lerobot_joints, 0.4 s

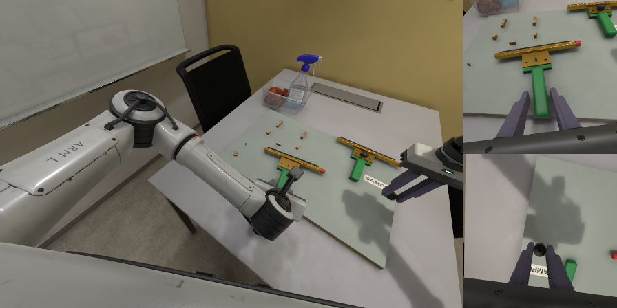R joints 84 74 -91 100 -93 84 -128, 430 -424 83, 0 0 -100, 45 89 0, 25. L joints 82 -1 -115 109 -153 79 108, 429 -106 41, 67 -24 -71, -34 -94 0, 42. Torso joints 311. Base. Camera 146 12 525, 63 10 -77, 16 -99 0
{"right_j1.pos": 84.0, "right_j2.pos": 74.4, "right_j3.pos": -90.7, "right_j4.pos": 99.8, "right_j5.pos": -92.8, "right_j6.pos": 83.9, "right_j7.pos": -127.7, "right_grip.pos": 19, "left_j1.pos": 82.2, "left_j2.pos": -0.9, "left_j3.pos": -115.2, "left_j4.pos": 108.9, "left_j5.pos": -152.5, "left_j6.pos": 78.7, "left_j7.pos": 107.9, "left_grip.pos": 33, "t1.pos": 310.7, "forward.pos": 0.0, "left.pos": 0.0, "turn_left.pos": 0.0}

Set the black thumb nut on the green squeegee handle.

{"right_j1.pos": 83.8, "right_j2.pos": 69.6, "right_j3.pos": -89.5, "right_j4.pos": 100.3, "right_j5.pos": -93.0, "right_j6.pos": 85.1, "right_j7.pos": -142.6, "right_grip.pos": 0, "left_j1.pos": 82.2, "left_j2.pos": -1.0, "left_j3.pos": -115.1, "left_j4.pos": 108.9, "left_j5.pos": -152.2, "left_j6.pos": 78.7, "left_j7.pos": 107.7, "left_grip.pos": 33, "t1.pos": 310.5, "forward.pos": -0.1, "left.pos": 0.0, "turn_left.pos": 0.0}
